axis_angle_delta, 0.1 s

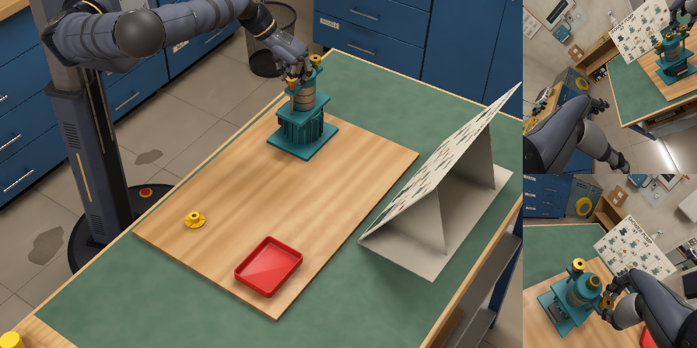R 544 -76 237, -1 -1 -100, 100 3 -1, 18, tips 16 30 124, 24 63 125, 5 64 125, -10 42 56, -22 42 51. L 392 328 331, 0 0 -100, -99 17 0, 96, tips 15 12 123, 21 -106 124, 4 -106 125, -13 -107 122, -28 -104 102. Base. Camera 908 -1399 1261, -23 68 -70, 96 29 -3

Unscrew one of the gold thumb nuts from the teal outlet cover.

right position: 0.1 -0.1 0.0; rotation: 0.02 0.00 1.00 23.5; gripper: 0.3; thumb: 0.0 2.0 -0.6; index: -0.2 -1.0 -0.3; middle: 0.1 -0.8 -0.3; ring: -0.1 0.1 -0.1; little: 0.0 0.0 0.0
left position: 0.0 0.0 0.0
base: 0.0 0.0 0.0
